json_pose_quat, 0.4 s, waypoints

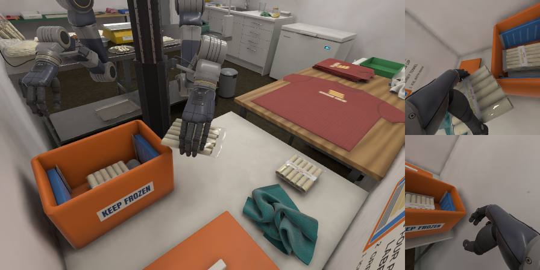R 438 -204 253, 30 0 -96, 96 -1 30, 46, tips 15 17 124, 24 77 125, 6 77 125, -10 40 66, -22 39 59. L 526 232 232, -2 1 -100, -96 28 2, 96, tips 15 22 118, 22 -115 119, 4 -115 121, -12 -116 116, -28 -105 102. Base. Camera 977 235 597, -78 5 -62, 2 100 5
{"right": {"position": [0.438, -0.204, 0.253], "rotation": [0.106, 0.702, 0.697, 0.105], "gripper": 0.046, "thumb": [0.015, 0.017, 0.124], "index": [0.024, 0.077, 0.125], "middle": [0.006, 0.077, 0.125], "ring": [-0.010, 0.040, 0.066], "little": [-0.022, 0.039, 0.059]}, "left": {"position": [0.526, 0.232, 0.232], "rotation": [0.005, 0.599, -0.800, -0.008], "gripper": 0.096, "thumb": [0.015, 0.022, 0.118], "index": [0.022, -0.115, 0.119], "middle": [0.004, -0.115, 0.121], "ring": [-0.012, -0.116, 0.116], "little": [-0.028, -0.105, 0.102]}, "base": [0.000, 0.000, 0.000]}

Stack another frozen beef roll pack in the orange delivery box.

{"right": {"thumb": [0.015, 0.016, 0.125], "middle": [0.007, 0.078, 0.125], "little": [-0.021, 0.040, 0.058]}, "left": {"position": [0.540, 0.131, 0.227], "rotation": [0.004, 0.500, -0.866, -0.007], "thumb": [0.013, 0.007, 0.122], "index": [0.021, -0.103, 0.123], "middle": [0.004, -0.109, 0.122], "ring": [-0.013, -0.114, 0.118], "little": [-0.028, -0.103, 0.103]}}
